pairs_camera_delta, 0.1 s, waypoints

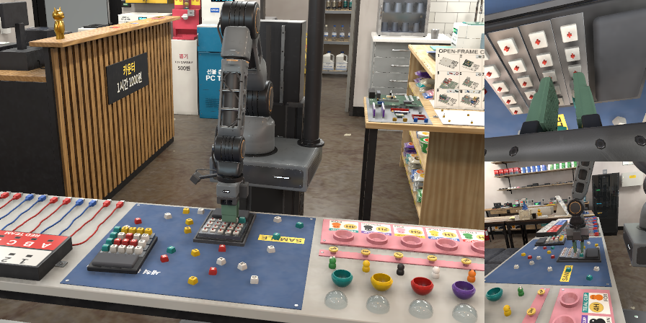R -32 144 1503, 0 95 31, 18 -31 93, 21. Base. Camera 651, 0 -95 -31

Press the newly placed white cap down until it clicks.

position x=+0 y=+14 z=+4 rotation rx=-0.5 ry=-0.4 rz=+0.2 grip=-1 | base forward=+0 left=+0 turn_left=+0.0
